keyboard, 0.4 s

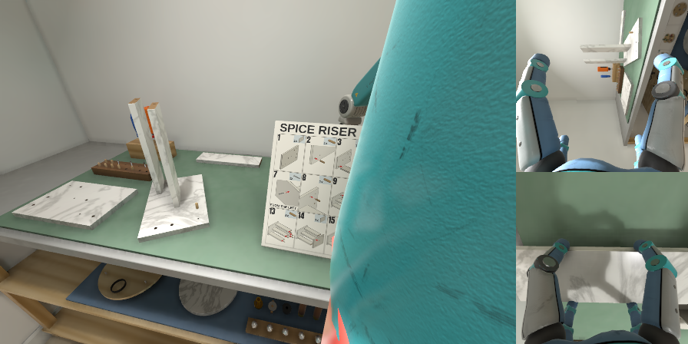R 294 336 623, -1 100 2, -83 0 -56, 116, tips 0 -65 125, 63 0 124, 0 64 124, -64 0 124. L -326 216 23, 2 -1 100, 69 72 -1, 126, tips 0 86 115, 86 0 115, 0 -86 115, -86 0 115. Base. Head -59 30. Camera 399, 0 50 87, 100 0 0

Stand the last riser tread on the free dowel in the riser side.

R> a6 w3 x15 L> x1
